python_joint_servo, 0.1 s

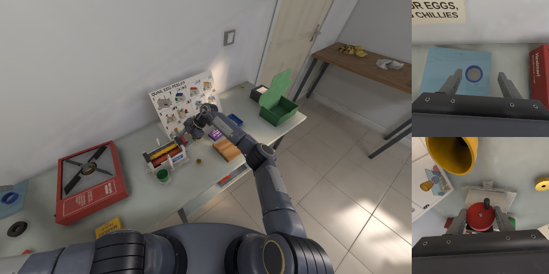R joints 7 101 93 47 100 -82 89, 585 118 889, -18 60 -78, -78 -57 -25, 55. L joints 102 56 63 51 143 -47 -38, 285 839 930, 50 28 -82, 49 -87 0, 72. Torso joints 548. Base. Camera 51 -1 1558, 64 0 -77, 0 -100 0
right.servo_j([0.117, 1.765, 1.617, 0.826, 1.747, -1.427, 1.561])
right.gripper.move(0.055)
left.servo_j([1.774, 0.971, 1.102, 0.896, 2.489, -0.812, -0.656])
left.gripper.move(0.072)
torso.move(0.548)
base.move(0.000, 0.000, 0.000)

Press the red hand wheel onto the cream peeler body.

right.servo_j([0.110, 1.776, 1.611, 0.835, 1.751, -1.416, 1.568])
right.gripper.move(0.045)
left.servo_j([1.774, 0.972, 1.102, 0.892, 2.490, -0.815, -0.658])
base.move(0.000, 0.000, 0.001)
